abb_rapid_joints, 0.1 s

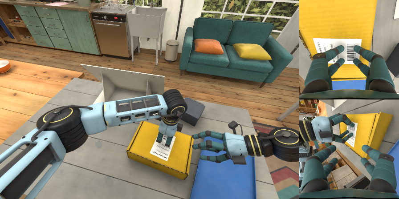R joints 54 110 -87 139 -32 31 -94, 311 -188 951, 28 79 -55, -18 -52 -84, 59, tips 19 -38 131, 19 38 131, -19 38 131, -19 -38 131. L joints 73 -4 -88 78 -107 90 51, 399 -92 875, 0 0 -100, 86 -51 0, 21, tips 19 18 131, 19 -19 131, -19 -19 131, -19 18 131. Torso joints 690. Base. Head -6 46. Camera 131 16 1395, 69 -8 -72, -10 -99 2
T_ROB_R: MoveAbsJ [53.5,110.0,-86.9,139.1,-31.9,31.3,-94.1], vmax, fine, tool0;
T_ROB_R: g_MoveTo 59.1;
T_ROB_R: Set_thumb [18.6,-37.8,131.2];
T_ROB_R: Set_index [18.6,37.5,130.9];
T_ROB_R: Set_middle [-18.6,38.4,131.1];
T_ROB_R: Set_ring [-18.6,-38.0,130.9];
T_ROB_L: MoveAbsJ [73.4,-4.5,-88.3,77.9,-107.1,90.3,51.4], vmax, fine, tool0;
T_ROB_L: g_MoveTo 20.6;
T_ROB_L: Set_thumb [18.7,17.8,130.7];
T_ROB_L: Set_index [18.6,-19.0,130.9];
T_ROB_L: Set_middle [-18.6,-19.5,130.8];
T_ROB_L: Set_ring [-18.6,18.3,130.6];
Set_torso [690.5];
Set_base [0.0,0.0,0.0];
Set_head [-5.8,45.9];

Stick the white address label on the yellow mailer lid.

T_ROB_R: MoveAbsJ [53.5,109.8,-86.7,138.9,-31.9,31.5,-93.9], vmax, fine, tool0;
T_ROB_R: g_MoveTo 59.5;
T_ROB_R: Set_thumb [18.7,-37.8,131.2];
T_ROB_R: Set_index [18.6,37.9,131.0];
T_ROB_R: Set_middle [-18.6,38.9,131.2];
T_ROB_R: Set_ring [-18.6,-38.3,130.9];
T_ROB_L: MoveAbsJ [73.9,-3.5,-87.9,79.2,-106.7,90.9,51.9], vmax, fine, tool0;
T_ROB_L: g_MoveTo 24.6;
T_ROB_L: Set_thumb [18.7,21.9,131.0];
T_ROB_L: Set_index [18.6,-21.5,130.9];
T_ROB_L: Set_middle [-18.6,-22.0,130.8];
T_ROB_L: Set_ring [-18.6,21.8,130.9];
